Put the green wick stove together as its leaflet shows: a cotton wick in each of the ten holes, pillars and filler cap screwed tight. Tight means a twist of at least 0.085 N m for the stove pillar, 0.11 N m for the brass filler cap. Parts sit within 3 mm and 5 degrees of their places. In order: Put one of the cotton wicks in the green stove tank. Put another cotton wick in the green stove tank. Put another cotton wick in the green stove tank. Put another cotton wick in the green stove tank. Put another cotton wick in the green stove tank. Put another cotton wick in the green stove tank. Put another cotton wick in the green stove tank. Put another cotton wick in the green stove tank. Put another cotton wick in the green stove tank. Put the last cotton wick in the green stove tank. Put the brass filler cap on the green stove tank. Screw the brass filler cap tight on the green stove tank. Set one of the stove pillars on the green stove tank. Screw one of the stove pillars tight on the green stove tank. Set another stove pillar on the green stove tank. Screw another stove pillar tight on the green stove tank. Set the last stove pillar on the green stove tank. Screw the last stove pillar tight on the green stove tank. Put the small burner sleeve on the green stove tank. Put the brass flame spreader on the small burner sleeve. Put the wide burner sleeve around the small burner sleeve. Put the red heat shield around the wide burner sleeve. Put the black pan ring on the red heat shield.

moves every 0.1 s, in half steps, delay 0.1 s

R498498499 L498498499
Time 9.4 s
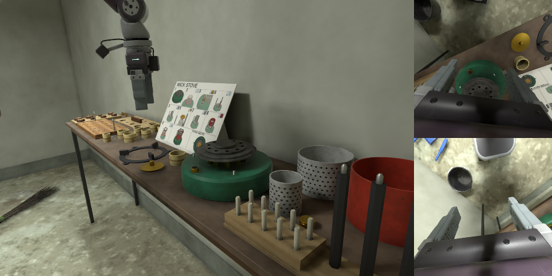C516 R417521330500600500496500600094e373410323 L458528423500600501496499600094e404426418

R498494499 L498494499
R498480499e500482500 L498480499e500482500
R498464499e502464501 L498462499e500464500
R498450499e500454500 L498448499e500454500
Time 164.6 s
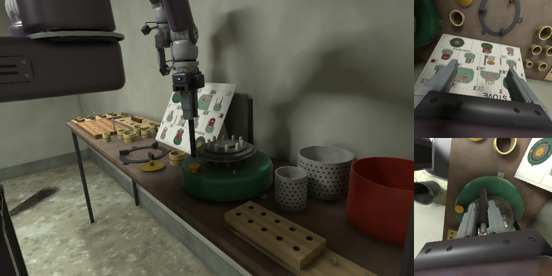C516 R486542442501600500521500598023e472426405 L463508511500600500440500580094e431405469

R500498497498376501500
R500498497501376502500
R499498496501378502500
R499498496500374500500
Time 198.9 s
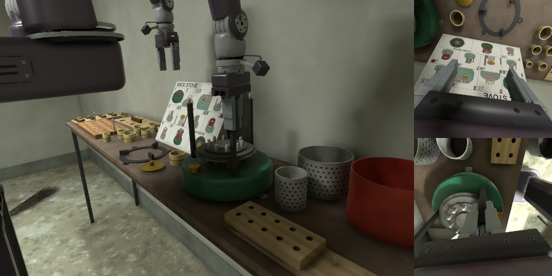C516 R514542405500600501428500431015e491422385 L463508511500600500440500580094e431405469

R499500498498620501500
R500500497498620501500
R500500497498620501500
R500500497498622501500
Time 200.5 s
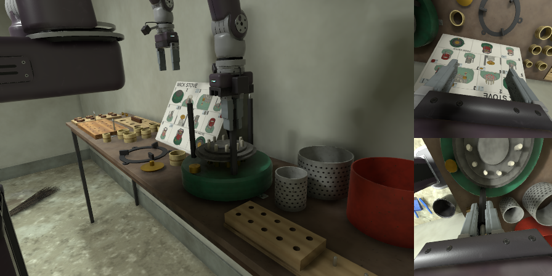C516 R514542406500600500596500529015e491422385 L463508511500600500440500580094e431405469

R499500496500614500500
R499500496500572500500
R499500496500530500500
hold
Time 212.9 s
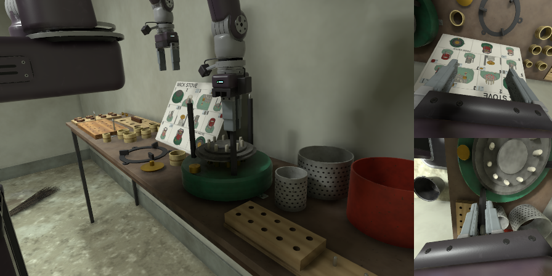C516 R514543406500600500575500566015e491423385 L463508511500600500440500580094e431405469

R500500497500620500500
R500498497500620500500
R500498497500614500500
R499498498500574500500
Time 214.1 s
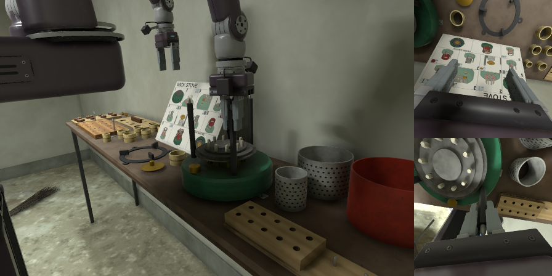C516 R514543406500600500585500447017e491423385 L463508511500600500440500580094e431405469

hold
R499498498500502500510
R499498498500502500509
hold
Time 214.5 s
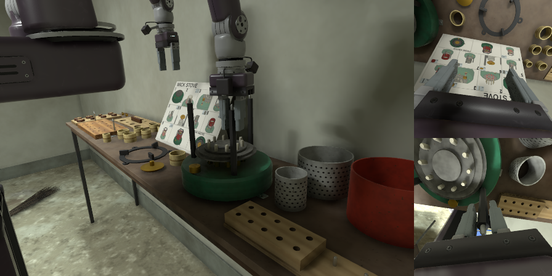C516 R514543406500600500585500447027e491423385 L463508511500600500440500580094e431405469

hold
R497494497
R499470498
R500438497500500500514
R506412495500494500500
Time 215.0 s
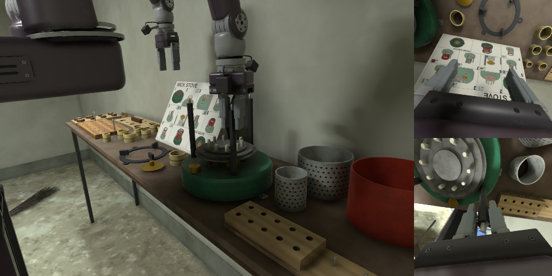C516 R514540406500600500584500446026e490421384 L463508511500600500440500580094e431405469

R518404491500490500521
R551428480500486500500
R582466468498482501516
R600502461498482501500
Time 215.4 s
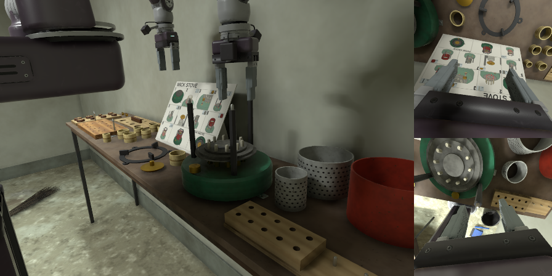C516 R521522403501600500588500453075e488411376 L463508511500600500440500580094e431405469

R601526460500484500514
R591552463500484500500
R572572468499484498500
R550592476500484497500
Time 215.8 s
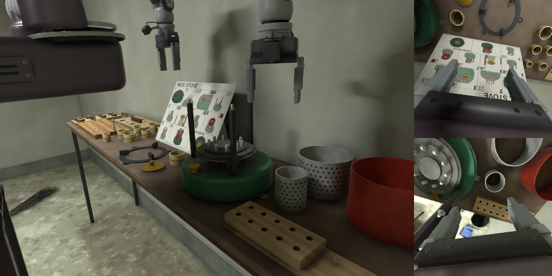C516 R541530396499600500593501464091e502421375 L463508511500600500440500580094e431405469

R532602485500486497500
R514608492500486497500
R503606497500488497503
R499582498500492497500
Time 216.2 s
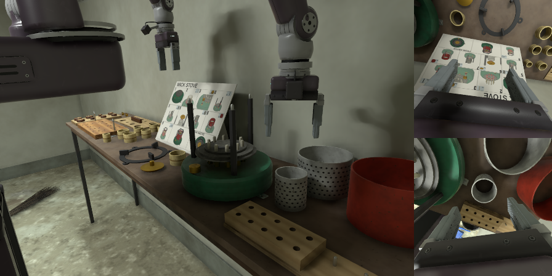C516 R546548393499600500596501473091e510434376 L463508511500600500440500580094e431405469

R499556498500494497500
R497528497
hold
R497498500502500499500
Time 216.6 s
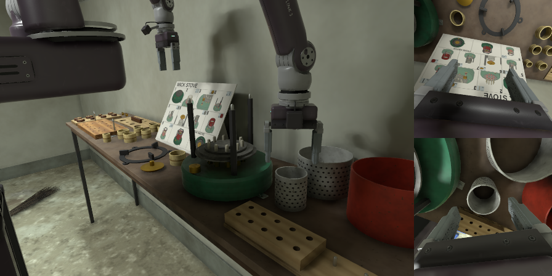C516 R546561393500600499597500477094e513444378 L463508511500600500440500580094e431405469

hold
R499500498
R499502498
R500516500
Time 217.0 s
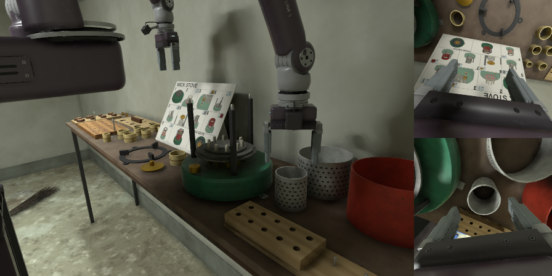C516 R546561393500600500597500477094e513445378 L463508511500600500440500580094e431405469

R500530500
R500540500
R500540500
R500538500
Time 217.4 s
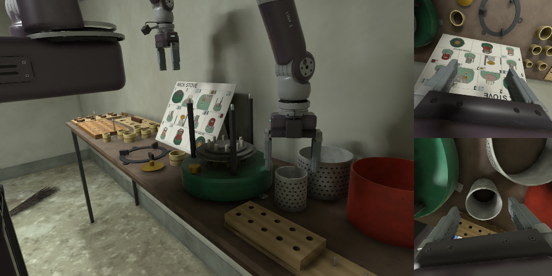C516 R547568393500600500597500477094e515451379 L463508511500600500440500580094e431405469

R500530500
R500516500
R500504500502500499460
R499498498502500499460
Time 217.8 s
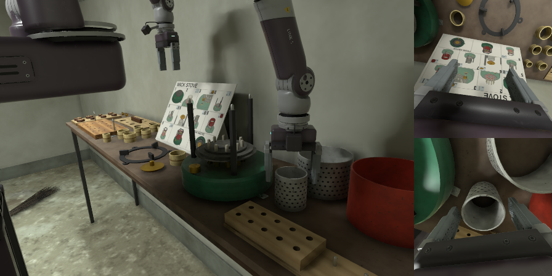C516 R547574393500600500597500477094e516455379 L463508511500600500440500580094e431405469

R497498497500500500460
R499498498500500500490
R500492500500498500490
R499466498500490500490
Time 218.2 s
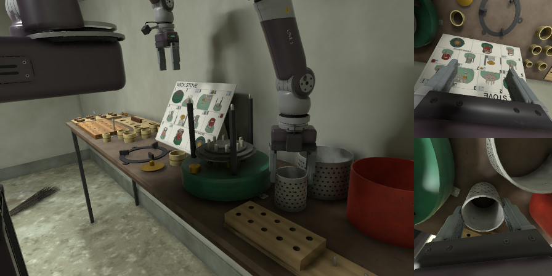C516 R547574393500600500597500477073e516456379 L463508511500600500440500580094e431405469

R499432498499478498500
R497404500500462500500
R494390502500446500500
R486390511498436501500
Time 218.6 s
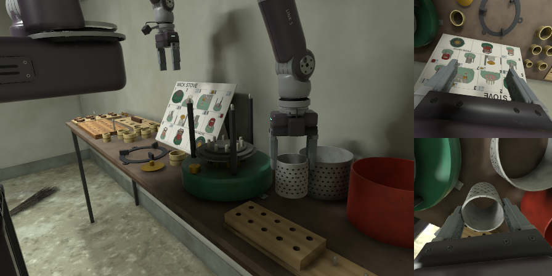C516 R547559393501600500600499497073e512440378 L463508511500600500440500580094e431405469

R476398524498430501500
R463418540500430503500
R447438552500430503500
R431460568500432503500
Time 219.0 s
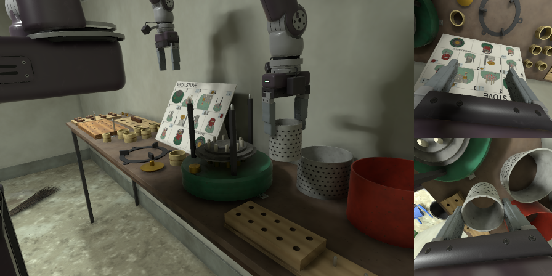C516 R543542398501600500592499540073e505428379 L463508511500600500440500580094e431405469

R422478578501432502500
R419488581501436502500
R418492583501438502500
R418492583501438502500
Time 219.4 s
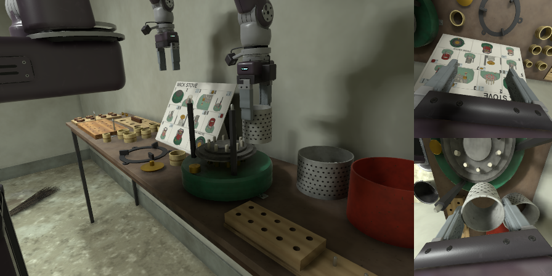C516 R526536416501600500559500581073e493423389 L463508511500600500440500580094e431405469

R423496577501440502500
R441510558501454502500
R462522533501474502500
R481518515501488502500
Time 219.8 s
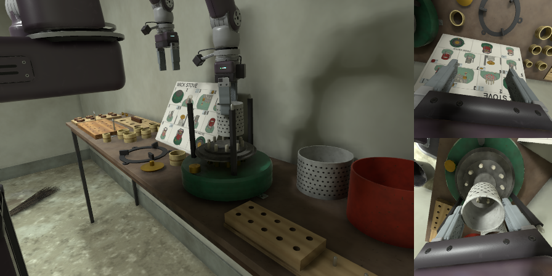C516 R513537430501600500528500596073e487424396 L463508511500600500440500580094e431405469

hold
hold
hold
R496510498
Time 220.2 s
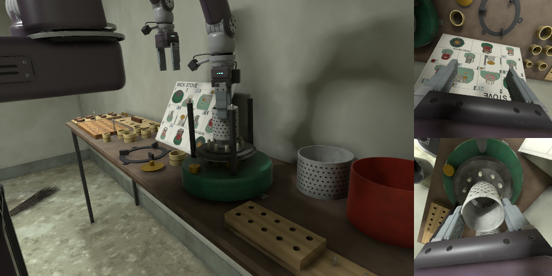C516 R511539432500600500522500597073e487426398 L463508511500600500440500580094e431405469

R494524499
R496526498
R499518498500500500500
R500514497
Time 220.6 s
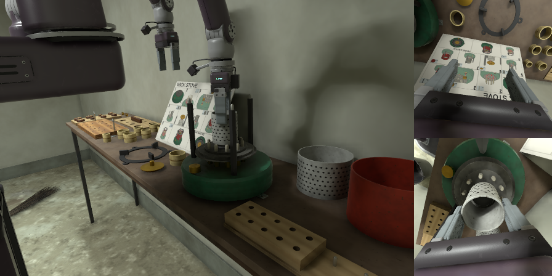C516 R510543432500600500522500597073e487429399 L463508511500600500440500580094e431405469

R499512498
R497508497
hold
R500498497
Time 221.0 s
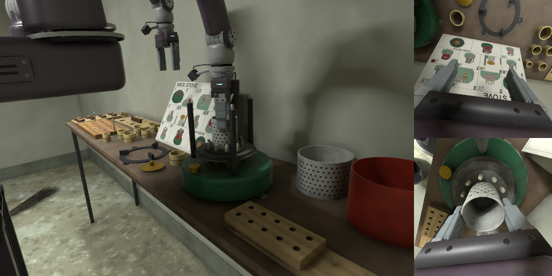C516 R510546432500600500523500597073e488431400 L463508511500600500440500580094e431405469

hold
R500500497500500500521
hold
hold
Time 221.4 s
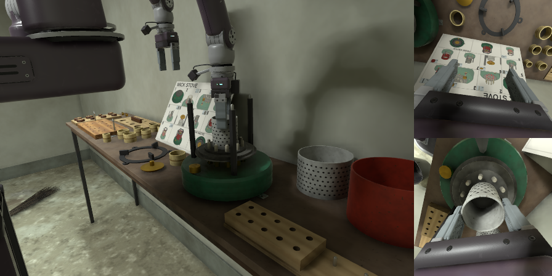C516 R510546432500600500523500597082e488431400 L463508511500600500440500580094e431405469

R499498498
R499492498 L499500496500500500496
R499468498 L495516484
R500440497 L489536470500500500492
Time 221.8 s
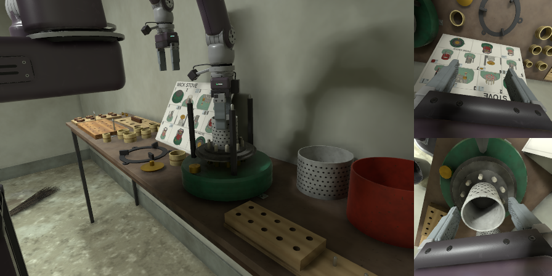C516 R510545432500600500522500597094e488431400 L463509511500600500440500580090e431405469

R502416490 L484556454
R508406481 L481570444502500499492
R522412457 L480580437
R537430434 L480580437500500500492
